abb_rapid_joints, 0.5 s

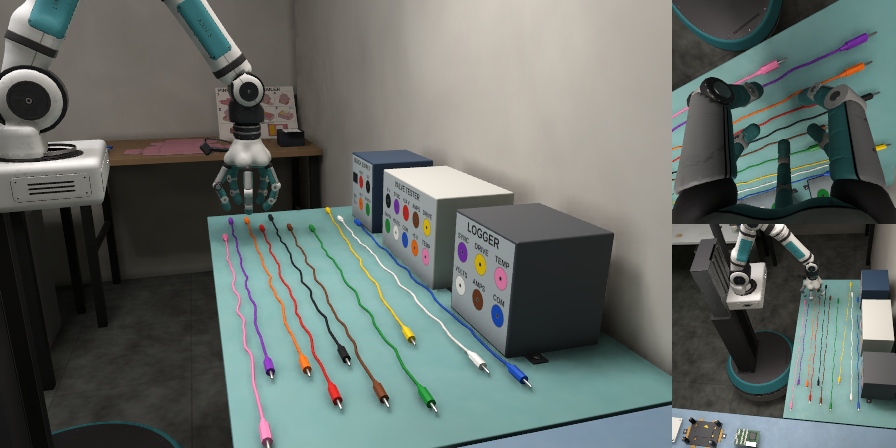R joints -4 18 129 7 34 -8, 457 45 88, -2 7 -100, 99 11 -1, 71, tips 0 -51 147, 39 -13 147, 24 32 147, -23 32 147, -39 -13 147. Torso joints 666. Base. Camera 235 -1131 393, 33 90 -29, 94 -35 -1
MoveAbsJ [-3.8,18.2,128.7,7.3,34.0,-8.4], vmax, fine, tool0;
g_MoveTo 71.1;
Set_thumb [0.0,-50.9,147.1];
Set_index [38.8,-12.8,147.1];
Set_middle [23.5,32.3,147.1];
Set_ring [-23.3,32.3,147.1];
Set_little [-38.8,-12.8,147.1];
Set_torso [666.2];
Set_base [0.0,0.0,0.0];

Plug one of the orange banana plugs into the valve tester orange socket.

MoveAbsJ [-14.9,23.1,124.2,10.7,31.2,27.3], vmax, fine, tool0;
g_MoveTo 38.0;
Set_thumb [0.0,-29.5,146.7];
Set_index [24.2,-7.6,146.2];
Set_middle [14.1,19.6,146.8];
Set_ring [-14.5,20.1,146.8];
Set_little [-24.2,-7.7,146.2];
